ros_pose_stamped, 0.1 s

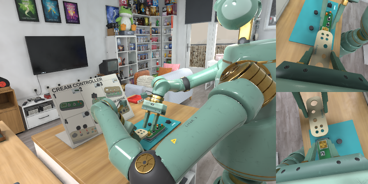R 417 92 926, 10 49 -87, 98 -19 0, 36. L 441 206 930, -13 -60 -79, -98 19 2, 57. Base. Camera 111 721 1317, 47 -83 -29, -88 -48 -4
right_pose: {position: {x: 0.4172, y: 0.0924, z: 0.9261}, orientation: {x: -0.745, y: -0.614, z: -0.201, w: 0.164}}
right_gripper: {position: 0.0363}
left_pose: {position: {x: 0.4409, y: 0.2063, z: 0.9300}, orientation: {x: 0.604, y: -0.728, z: 0.200, w: 0.254}}
left_gripper: {position: 0.0572}
base: {forward: 0.0000, left: 0.0000, turn_left: 0.000}

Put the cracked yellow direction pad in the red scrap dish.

right_pose: {position: {x: 0.4177, y: 0.0925, z: 0.9231}, orientation: {x: -0.745, y: -0.614, z: -0.201, w: 0.164}}
left_pose: {position: {x: 0.4408, y: 0.2063, z: 0.9301}, orientation: {x: 0.604, y: -0.728, z: 0.200, w: 0.254}}
left_gripper: {position: 0.0472}
